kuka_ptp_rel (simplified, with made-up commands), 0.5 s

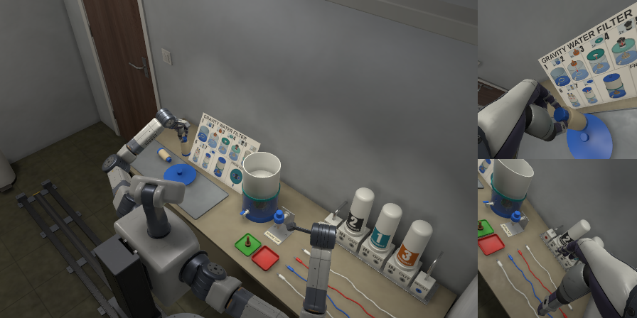R joints 56 78 -8 111 -83 101 -173, 420 -400 403, 0 0 -100, 92 39 0, 96, tips 15 -12 123, 21 106 124, 4 106 125, -13 107 122, -28 104 102. L joints 51 70 -21 95 57 -90 31, 553 518 287, 1 0 -100, -92 -38 -1, 13, tips 15 -27 124, 15 -65 125, 7 -45 63, -10 -43 56, -22 -42 51. Torso joints 663. Base. Camera -320 -764 1519, 52 53 -67, 71 -71 -1

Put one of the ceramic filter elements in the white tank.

R: PTP_REL {A1 -0.41, A2 0.26, A3 0.23, A4 0.20, A5 0.15, A6 -0.27, A7 0.03}
L: PTP_REL {A1 18.42, A2 -13.90, A3 -11.97, A4 2.57, A5 -9.39, A6 -18.04, A7 15.83}
L: GRIP(0.0)
SET_torso({t1 0.8})
